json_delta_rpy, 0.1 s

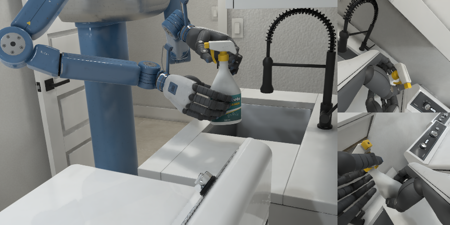R 532 -305 182, 82 47 -33, 50 -87 0, 50, tips 22 30 176, 29 100 178, 6 101 178, -18 100 173, -39 97 155. L 520 -307 305, 41 -84 -35, -85 -50 19, 50, tips 21 -33 176, 30 -101 178, 6 -106 178, -18 -116 173, -39 -103 155. Camera 892 -1422 537, -42 85 -32, 90 43 -5

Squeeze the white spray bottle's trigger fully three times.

{"right": {"grip": 0.26}, "left": {"grip": 0.24, "thumb": {"thumb_x": -0.2, "thumb_y": -1.1, "thumb_z": -0.8}, "index": {"index_x": 0.0, "index_y": 2.2, "index_z": -0.9}, "middle": {"middle_x": 0.0, "middle_y": 2.0, "middle_z": -1.0}, "ring": {"ring_x": 0.0, "ring_y": 1.7, "ring_z": 0.0}, "little": {"little_x": 0.0, "little_y": 3.0, "little_z": 0.0}}}
